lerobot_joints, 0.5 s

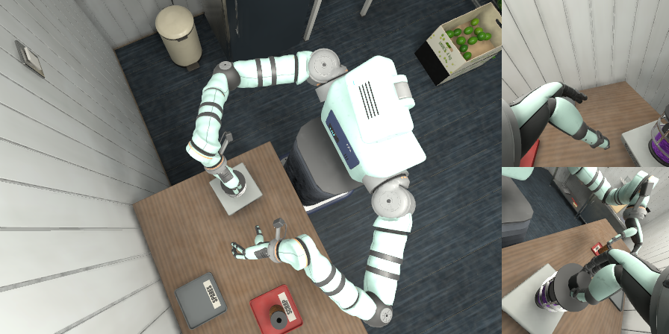R joints 87 41 -48 87 140 -102 -4, 474 -21 216, -2 -3 -100, -20 98 -3, 26, tips 13 18 104, 17 57 105, 3 56 105. L joints 64 70 -32 124 90 -86 116, 506 155 232, 13 -57 -81, -97 -23 0, 77, tips 13 6 104, 18 -82 106, 4 -86 106. Torso joints 249. Camera 474 140 1154, -7 -19 -98, -92 40 -1
{"right_j1.pos": 87.1, "right_j2.pos": 40.8, "right_j3.pos": -47.9, "right_j4.pos": 86.5, "right_j5.pos": 140.5, "right_j6.pos": -101.7, "right_j7.pos": -3.9, "right_grip.pos": 33, "right_thumb_x.pos": 13.4, "right_thumb_y.pos": 17.9, "right_thumb_z.pos": 104.4, "right_index_x.pos": 16.7, "right_index_y.pos": 57.4, "right_index_z.pos": 105.1, "right_middle_x.pos": 3.2, "right_middle_y.pos": 56.1, "right_middle_z.pos": 105.3, "left_j1.pos": 63.7, "left_j2.pos": 69.7, "left_j3.pos": -32.0, "left_j4.pos": 123.5, "left_j5.pos": 90.0, "left_j6.pos": -85.9, "left_j7.pos": 116.4, "left_grip.pos": 96, "left_thumb_x.pos": 13.1, "left_thumb_y.pos": 6.1, "left_thumb_z.pos": 104.2, "left_index_x.pos": 17.8, "left_index_y.pos": -81.7, "left_index_z.pos": 106.5, "left_middle_x.pos": 3.9, "left_middle_y.pos": -85.5, "left_middle_z.pos": 105.7, "t1.pos": 248.8}

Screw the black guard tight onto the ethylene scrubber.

{"right_j1.pos": 83.2, "right_j2.pos": 40.2, "right_j3.pos": -48.2, "right_j4.pos": 88.3, "right_j5.pos": 136.5, "right_j6.pos": -99.3, "right_j7.pos": -5.7, "right_grip.pos": 14, "right_thumb_x.pos": 15.3, "right_thumb_y.pos": 43.0, "right_thumb_z.pos": 96.4, "right_index_x.pos": 16.8, "right_index_y.pos": 41.5, "right_index_z.pos": 100.2, "right_middle_x.pos": 3.4, "right_middle_y.pos": 48.3, "right_middle_z.pos": 102.4, "left_j1.pos": 63.7, "left_j2.pos": 69.7, "left_j3.pos": -32.0, "left_j4.pos": 123.6, "left_j5.pos": 90.0, "left_j6.pos": -85.9, "left_j7.pos": 116.4, "left_grip.pos": 96, "left_thumb_x.pos": 13.0, "left_thumb_y.pos": 6.2, "left_thumb_z.pos": 104.2, "left_index_x.pos": 18.2, "left_index_y.pos": -86.0, "left_index_z.pos": 104.9, "left_middle_x.pos": 4.0, "left_middle_y.pos": -85.5, "left_middle_z.pos": 105.2, "t1.pos": 248.9}
